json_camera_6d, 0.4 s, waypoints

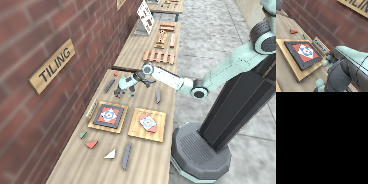R -98 33 1086, -20 71 67, -95 2 -31, 28, tips 23 24 128, 22 89 130, 8 52 90, -13 48 80. Base. Camera 894, 0 -68 -74
{"arm": {"position": [-0.098, 0.033, 1.086], "rotation": [0.233, 0.702, -0.673, -0.951, 0.019, -0.309], "gripper": 0.028, "thumb": [0.023, 0.024, 0.128], "index": [0.022, 0.089, 0.130], "middle": [0.008, 0.052, 0.090], "ring": [-0.013, 0.048, 0.080]}, "base": [0.000, 0.000, 0.000]}

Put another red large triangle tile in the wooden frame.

{"arm": {"position": [-0.138, 0.000, 1.159], "rotation": [0.571, 0.613, -0.545, -0.820, 0.403, -0.405], "gripper": 0.028, "thumb": [0.023, 0.024, 0.128], "index": [0.022, 0.090, 0.130], "middle": [0.008, 0.052, 0.089], "ring": [-0.013, 0.049, 0.079]}, "base": [0.000, 0.000, 0.000]}
